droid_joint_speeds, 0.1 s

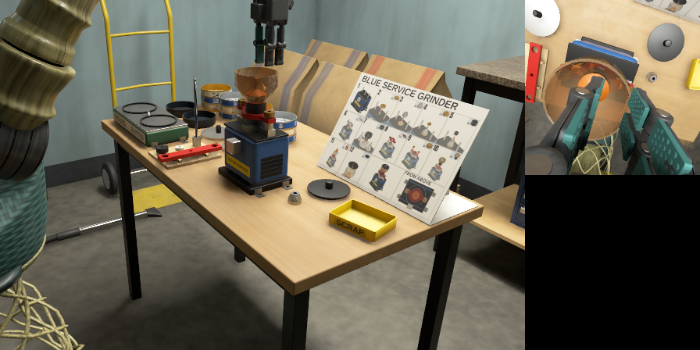R joints 151 10 21 94 -20 -64 33, 756 -123 344, 0 0 -100, -15 -99 0, 29. Torso joints 555. Base. Camera -152 -1059 611, 63 66 -41, 73 -68 2

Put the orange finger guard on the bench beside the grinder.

[-0.01, -0.07, 0.07, 0.10, 0.01, 0.11, 0.12, 0.74, 0.001, 0.000, 0.000, 0.00]
